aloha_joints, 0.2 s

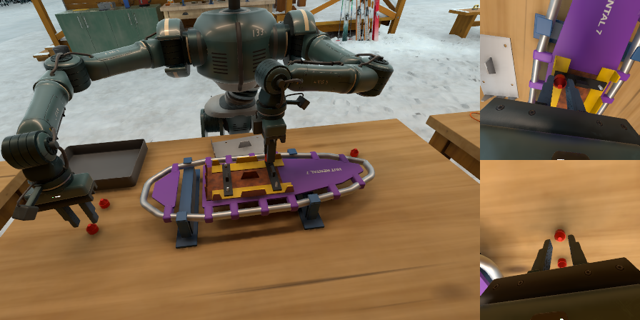R joints 93 55 -102 68 -85 81 4, 540 -426 53, 0 0 -100, 14 -99 0, 32. L joints 83 21 -77 98 85 -101 167, 434 43 111, 0 1 -100, 100 2 0, 24. Torso joints 341. Base. Camera 917 -69 501, -77 5 -64, 10 99 -4
[1.448, 0.370, -1.350, 1.719, 1.481, -1.768, 2.917, 0.22, 1.623, 0.959, -1.782, 1.185, -1.477, 1.421, 0.076, 0.29, 0.341, 0.000, 0.000, 0.000]

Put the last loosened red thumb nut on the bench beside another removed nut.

[1.446, 0.370, -1.348, 1.719, 1.482, -1.769, 2.937, 0.00, 1.623, 0.959, -1.782, 1.185, -1.477, 1.421, 0.076, 0.29, 0.341, 0.000, 0.000, 0.000]
